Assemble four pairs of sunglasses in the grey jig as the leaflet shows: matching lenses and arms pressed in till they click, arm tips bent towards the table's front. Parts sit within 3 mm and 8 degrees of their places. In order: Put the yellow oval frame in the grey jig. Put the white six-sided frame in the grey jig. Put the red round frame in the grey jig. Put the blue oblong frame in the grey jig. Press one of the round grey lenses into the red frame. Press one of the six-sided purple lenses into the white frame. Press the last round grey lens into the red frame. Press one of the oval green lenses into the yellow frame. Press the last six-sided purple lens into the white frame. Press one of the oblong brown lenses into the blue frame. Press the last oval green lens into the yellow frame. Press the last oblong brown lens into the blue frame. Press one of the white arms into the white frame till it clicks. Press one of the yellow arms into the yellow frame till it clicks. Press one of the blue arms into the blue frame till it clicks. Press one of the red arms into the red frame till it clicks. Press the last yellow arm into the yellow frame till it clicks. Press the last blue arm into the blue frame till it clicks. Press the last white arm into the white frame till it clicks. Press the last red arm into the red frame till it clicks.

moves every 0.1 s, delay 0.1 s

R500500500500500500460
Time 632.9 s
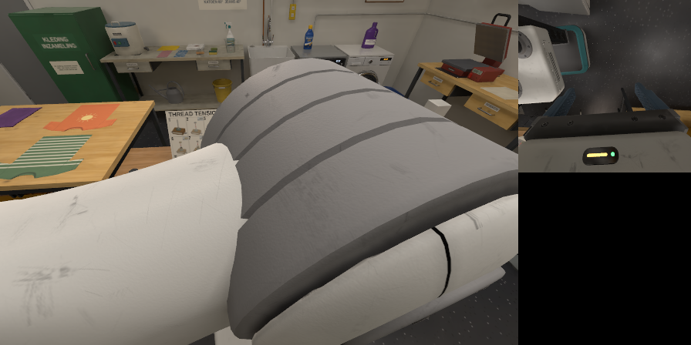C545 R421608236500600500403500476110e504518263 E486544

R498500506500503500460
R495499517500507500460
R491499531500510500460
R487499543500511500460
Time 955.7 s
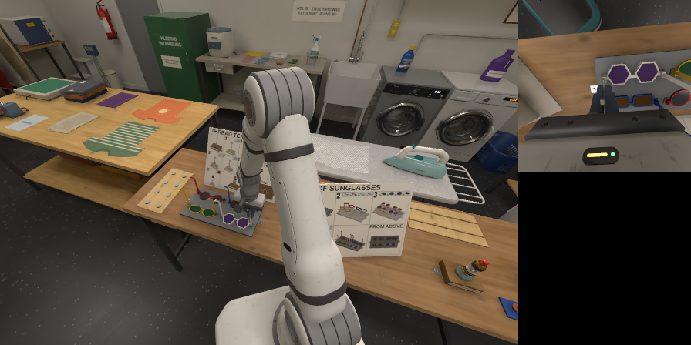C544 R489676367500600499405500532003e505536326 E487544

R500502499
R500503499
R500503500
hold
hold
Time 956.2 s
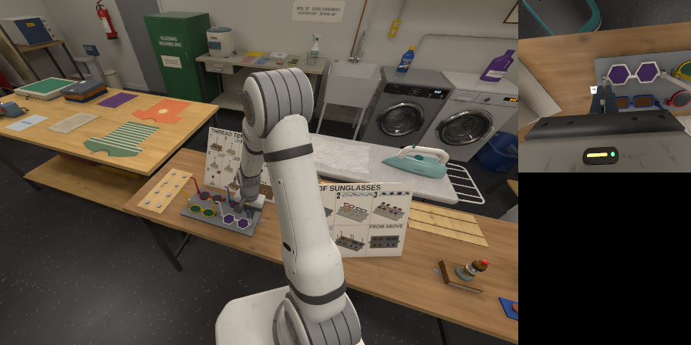C544 R489677367500600499405500532003e504536327 E487544

hold
R500500500500500500513
hold
hold
hold
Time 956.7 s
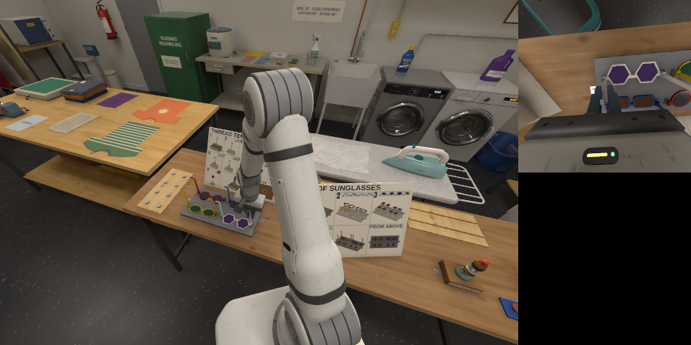C544 R489677367500600499405500532014e504536327 E487544

R500493500
R500482500
R500472499
R500467499
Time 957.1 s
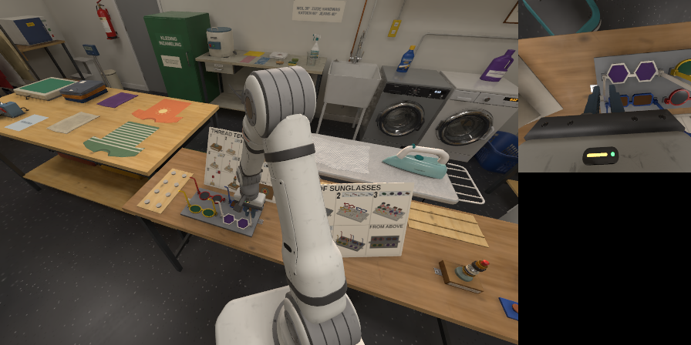C544 R489674367500600499405500532016e505534324 E487544

R500466500
R500465501
R510467505
R526472511
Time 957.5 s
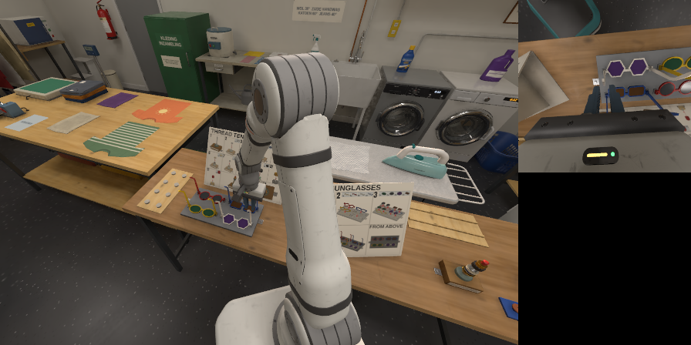C544 R489660367500600499405500532016e509528314 E487544

R541479518499501500500
R549485521
R551490522
R551494522
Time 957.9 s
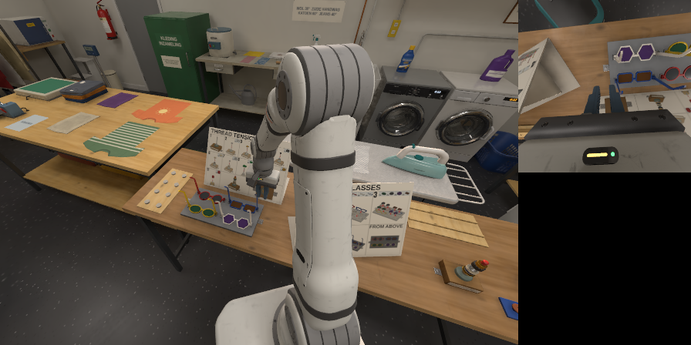C544 R503650374499600498406500533016e517525311 E487544

R552498523
R553500522
R554502519500501500500
R554501518
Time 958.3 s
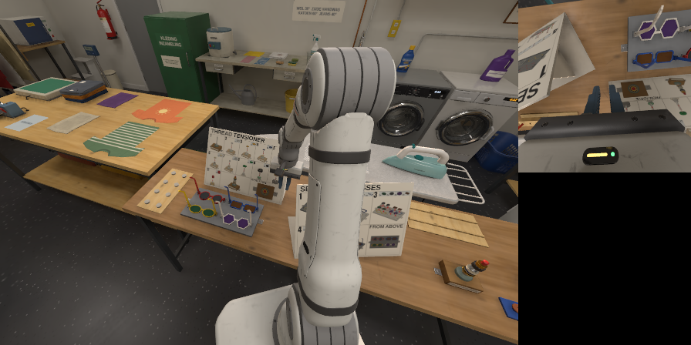C544 R525648383499600498406500533016e526527316 E487544

R554501517
R555501516500500499500
R555502514
R555501514
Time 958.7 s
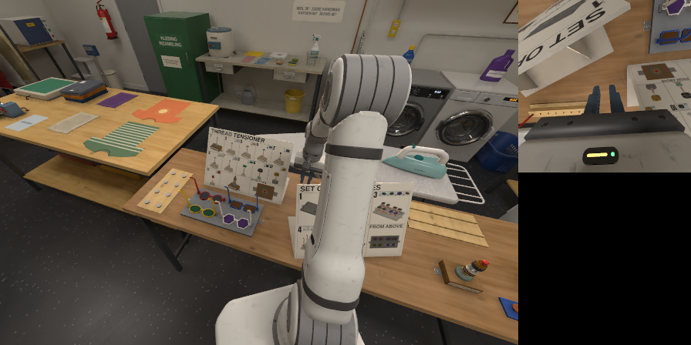C544 R548649389499600498406499534016e536530321 E487544

R555501513499501500500
R556501511
R556501510
R556501509
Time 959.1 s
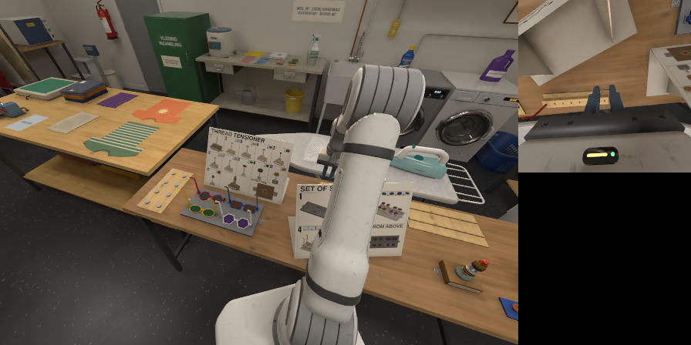C544 R571649395498600497406500535016e547535326 E487544

R556501507
R556501506
R557501505500501500500
R557501504
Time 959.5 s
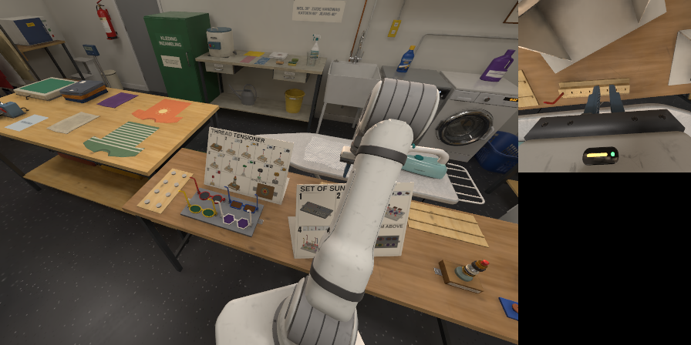C544 R594649398498600496406500535016e558542330 E487544

R556501503
R556501502
R553501502
R548501501
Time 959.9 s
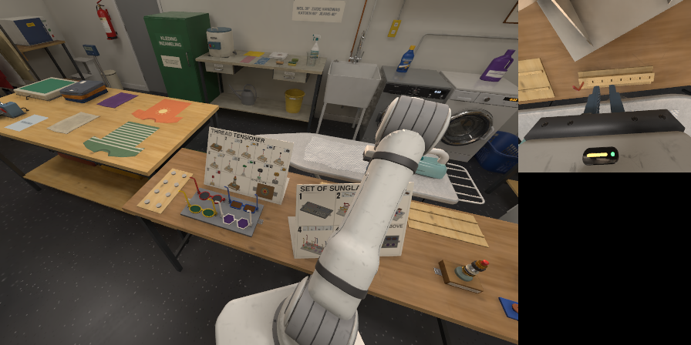C544 R618650399498600496407499536016e571551333 E487544

R538501501
R527500501499501499500
R517500501
R507500500500500500500
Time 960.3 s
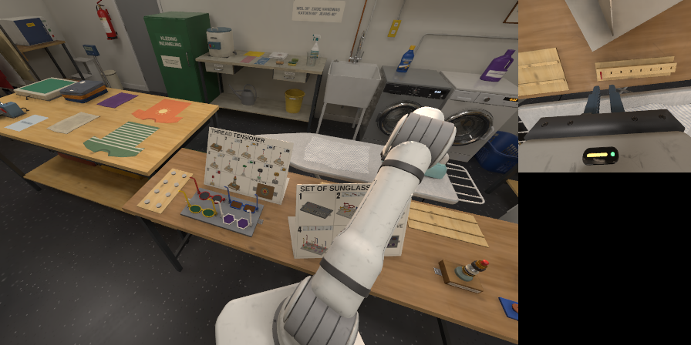C544 R634650399498600496407500536016e580561334 E487544

hold
R500499500
hold
hold
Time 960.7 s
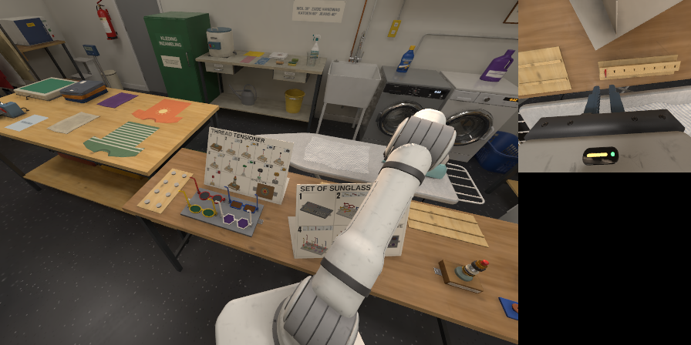C544 R636650399498600496407500536016e581562335 E487544

R500510499
R500522499
R500536500
R500545500
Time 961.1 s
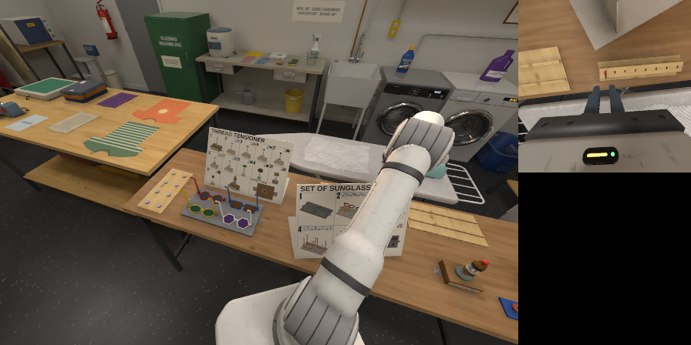C544 R636654399498600496407500536016e582564335 E487544

R500547500
R500542500
R500533500
R500523500
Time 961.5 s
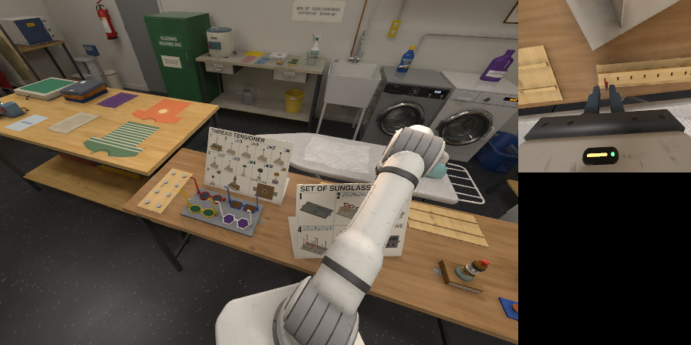C544 R636673399498600495407500536016e584572339 E487544

R500511500
hold
R500500499
hold
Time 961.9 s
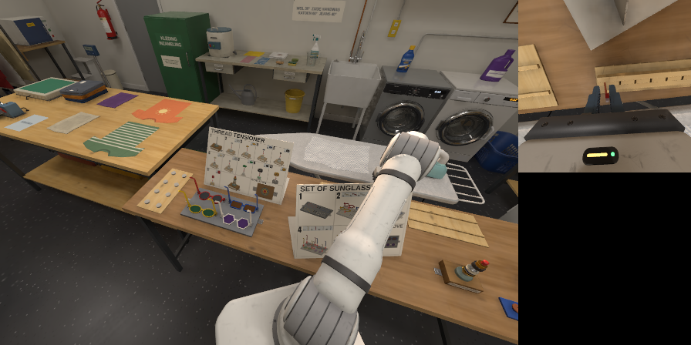C544 R636679400498600496407500536016e585575340 E487544

R500500500500500500484
hold
hold
hold
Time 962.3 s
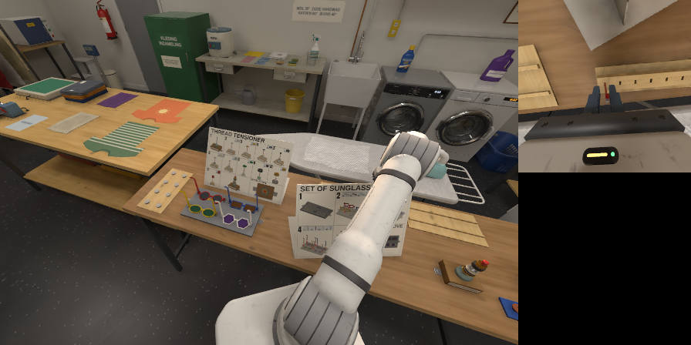C544 R636679400498600496407500536013e585575340 E487544

hold
hold
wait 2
R500492500
R500484500
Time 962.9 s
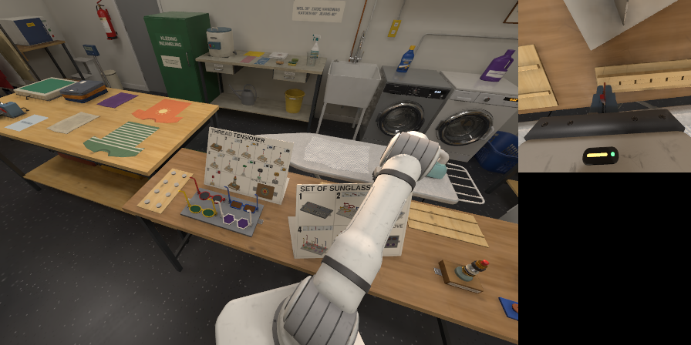C544 R636679399498600496407500536003e585575340 E487544

R500478500
R500474499
R500462500
R498450500
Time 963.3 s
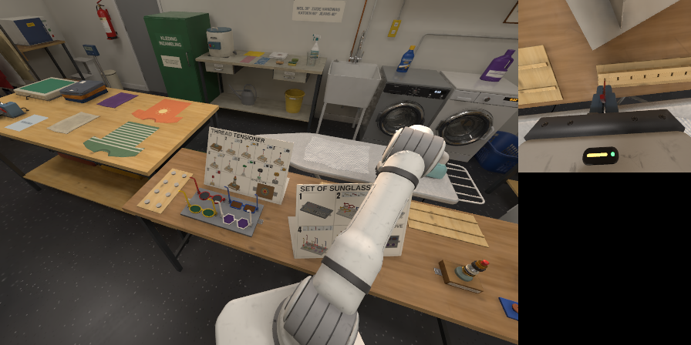C544 R636669399498600496407500536003e584571338 E487544

R491445500
R482448500
R468458500
R455468500499499500500
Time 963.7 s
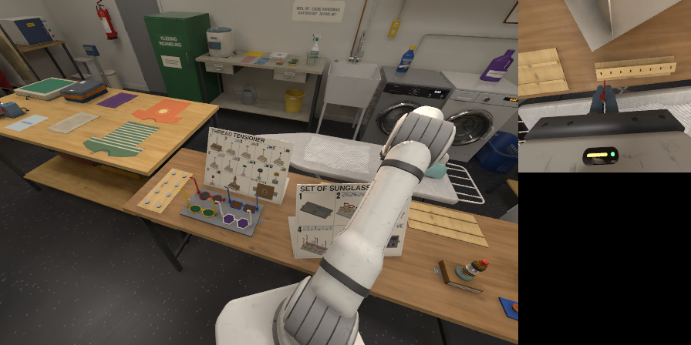C544 R631647400498600496407500536003e579559334 E487544

R447479500
R444488501
R443494501499500501500
R443496500
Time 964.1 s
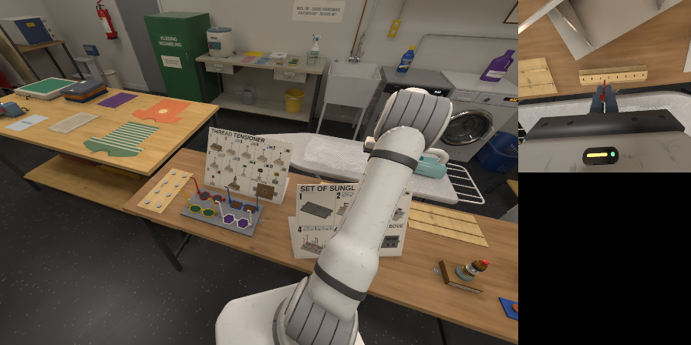C544 R609640400499600495407501536003e566546331 E487544

R442497500
R442497500
R442497501
R443497501
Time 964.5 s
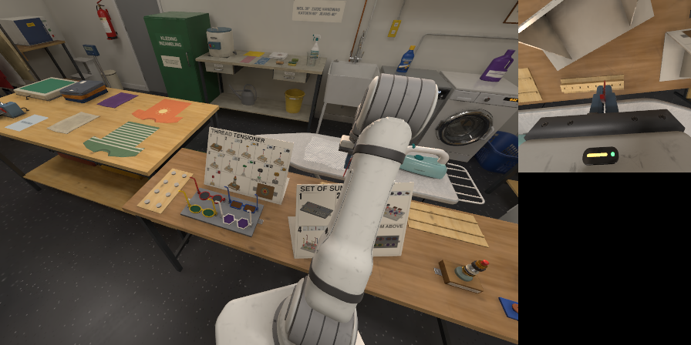C544 R585639400499600495407501536003e554539328 E487544

R443498500500499501500
R442497500
R442497500
R443497501499500500500
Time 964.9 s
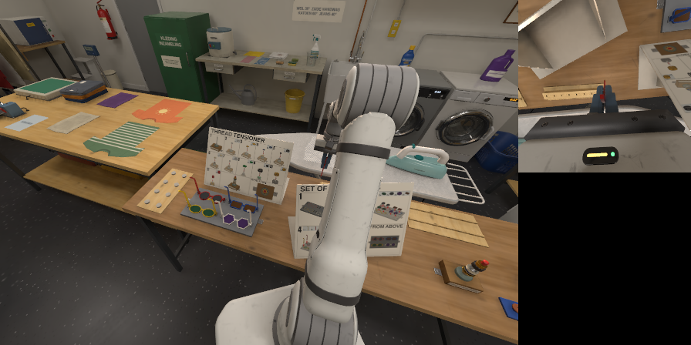C544 R561638400498600495406500535003e543534326 E487544

R443498500
R443497501
R442497500
R442498500500499501500
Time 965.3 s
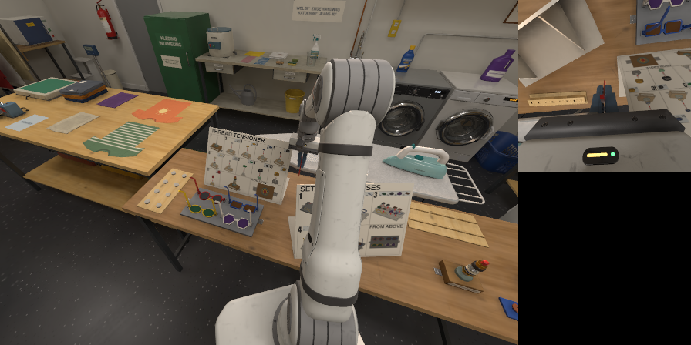C544 R537637401499600494406501535003e532532324 E487544

R442498501
R443497501
R443497500
R443497500
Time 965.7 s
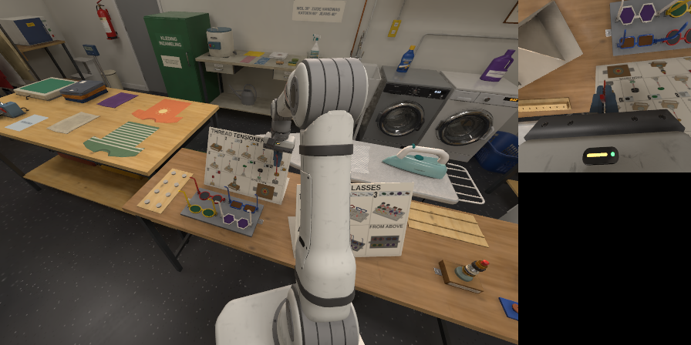C544 R513636401498600494406500534003e523532324 E487544

R442498500
R442498501
R442498501499499501500
R443498501
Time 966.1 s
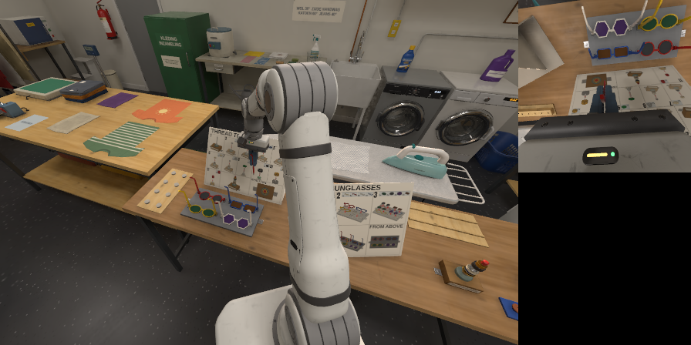C544 R489635401498600494406500534003e513533325 E487544

R443500500
R444504500
R449517500
R458531501
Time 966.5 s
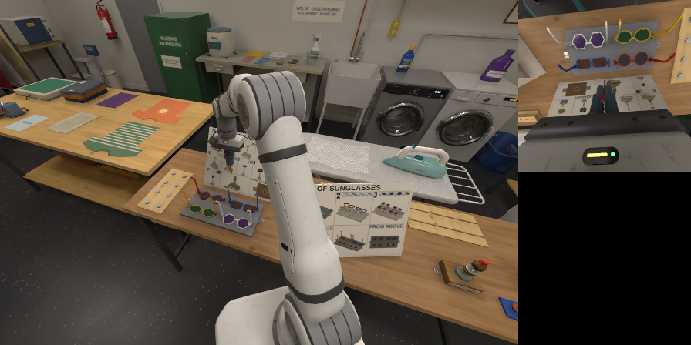C544 R466636402498600493406500533003e502538328 E487544

R474545501
R488552500
R497551499500499501500
R500544499
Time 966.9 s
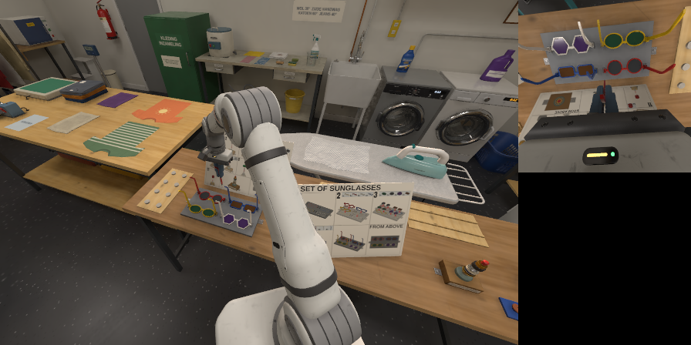C544 R456655402498600493406500533003e493547335 E487544

R500533500
R501523500
R501511499
R501504499
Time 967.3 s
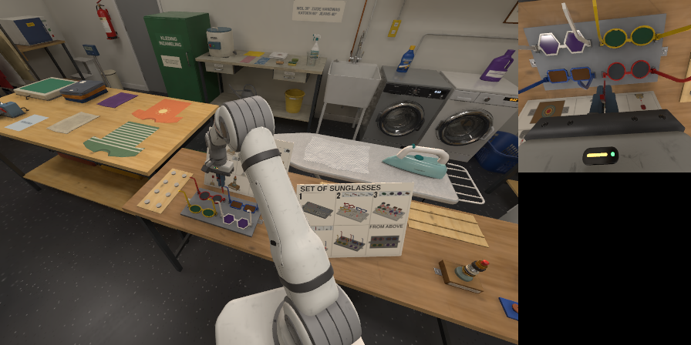C544 R456667402497600493405500532003e491553340 E487544

hold
hold
R499505498
R498511496
R498513496
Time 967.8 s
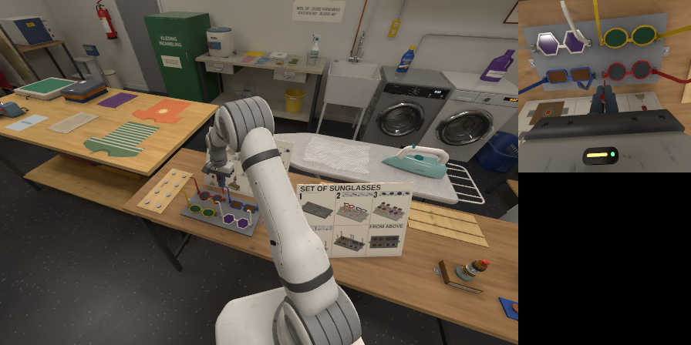C544 R456668402497600493405499532003e491554340 E487544

R499511498
R500509499499500500500
R500508500
R500507500
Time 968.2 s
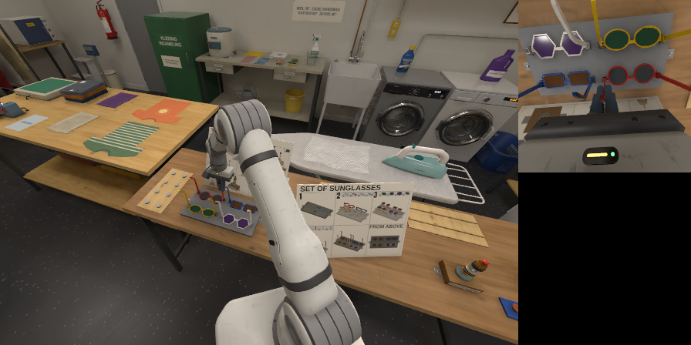C544 R455673401497600492405500532003e489556341 E487544

R500507500
hold
hold
R500500500
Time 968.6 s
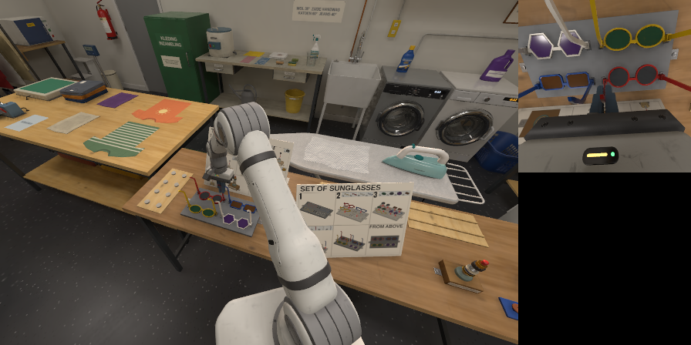C544 R455676401497600492405500532003e489558343 E487544

hold
R500501500
R500504500
R500507500
R500510500
R500511500
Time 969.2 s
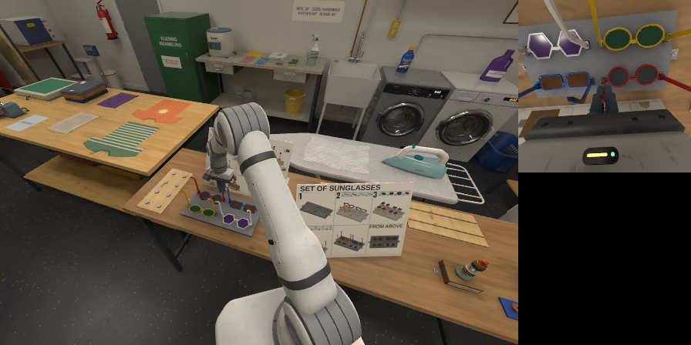C544 R455676401497600492405500532003e489558343 E487544

R500511500
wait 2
R500506500
R500502500
R500499500
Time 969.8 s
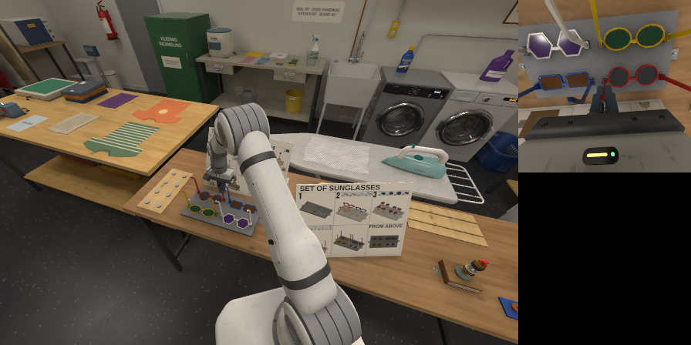C544 R455676401497600492405500532003e489558343 E487544

R500497500
hold
hold
hold
